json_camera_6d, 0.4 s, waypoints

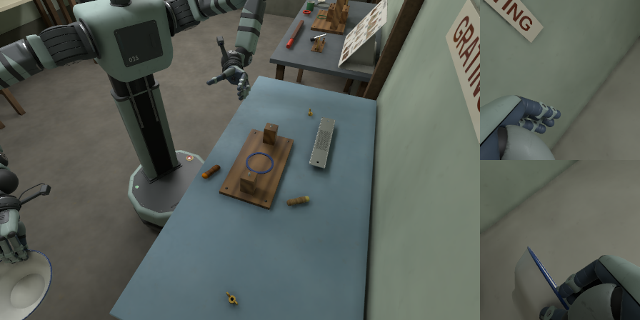R -526 232 638, 26 93 24, 38 13 -91, 0, tips 13 33 104, 16 44 105, 4 42 105, -10 42 103. L -41 -200 708, -54 58 -61, -84 -32 43, 81, tips 13 10 103, 18 -89 104, 3 -89 105, -11 -90 102. Base. Camera 751, 1 -66 -75
{"right": {"position": [-0.526, 0.232, 0.638], "rotation": [0.887, -0.330, 0.322, 0.381, 0.133, -0.915], "gripper": 0.000, "thumb": [0.013, 0.033, 0.104], "index": [0.016, 0.044, 0.105], "middle": [0.004, 0.042, 0.105], "ring": [-0.010, 0.042, 0.103]}, "left": {"position": [-0.041, -0.200, 0.708], "rotation": [-0.054, -0.748, -0.661, -0.842, -0.322, 0.432], "gripper": 0.081, "thumb": [0.013, 0.010, 0.103], "index": [0.018, -0.089, 0.104], "middle": [0.003, -0.089, 0.105], "ring": [-0.011, -0.090, 0.102]}, "base": [0.000, 0.000, 0.000]}

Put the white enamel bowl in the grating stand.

{"right": {"position": [-0.505, 0.186, 0.609], "rotation": [0.871, -0.351, 0.344, 0.405, 0.117, -0.907], "gripper": 0.001, "thumb": [0.013, 0.053, 0.095], "index": [0.017, 0.027, 0.098], "middle": [0.004, 0.039, 0.103], "ring": [-0.010, 0.038, 0.101]}, "left": {"position": [-0.041, -0.200, 0.708], "rotation": [-0.054, -0.749, -0.660, -0.842, -0.321, 0.433], "gripper": 0.081, "thumb": [0.013, 0.010, 0.103], "index": [0.018, -0.089, 0.104], "middle": [0.003, -0.089, 0.105], "ring": [-0.011, -0.090, 0.102]}, "base": [0.000, 0.000, 0.000]}
